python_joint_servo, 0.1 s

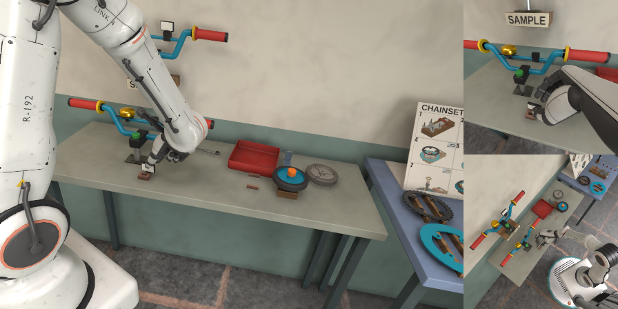R joints 1 12 134 74 46 -96, 501 189 868, -19 52 -83, 94 35 0, 24, tips 22 44 176, 34 89 178, 9 90 178, -14 57 94, -30 55 85. Torso joints 463. Base. Camera -29 -403 1377, 74 42 -52, 54 -83 10
arm.servo_j([0.024, 0.202, 2.346, 1.294, 0.809, -1.679])
arm.gripper.move(0.024)
arm.move_thumb(0.022, 0.044, 0.176)
arm.move_index(0.034, 0.089, 0.178)
arm.move_middle(0.009, 0.090, 0.178)
arm.move_ring(-0.014, 0.057, 0.094)
arm.move_little(-0.030, 0.055, 0.085)
torso.move(0.463)
base.move(0.000, 0.000, 0.000)

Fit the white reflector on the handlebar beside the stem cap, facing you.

arm.servo_j([0.011, 0.245, 2.354, 1.375, 0.798, -1.758])
arm.gripper.move(0.019)
arm.move_thumb(0.022, 0.048, 0.176)
arm.move_index(0.034, 0.085, 0.178)
arm.move_middle(0.009, 0.086, 0.178)
